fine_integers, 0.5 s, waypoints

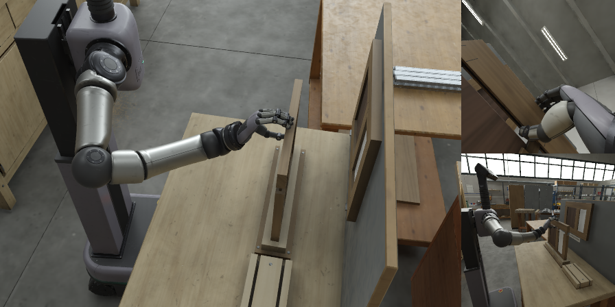R 536 -285 1173, 99 -12 -8, 8 1 100, 40, tips 12 9 104, 17 61 106, 3 61 105, -11 61 102. Base. Camera 472 -1095 1969, -6 67 -74, 100 8 -1
53625,-28492,117335,13090,11877,10717,3997,1232,857,10448,1723,6100,10563,298,6128,10530,-1077,6115,10183,0,0,0

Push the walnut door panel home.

53591,-28518,117001,13113,11899,10704,2496,1251,2545,10204,1712,5227,10391,314,5637,10377,-1056,5841,10129,-3,15,0
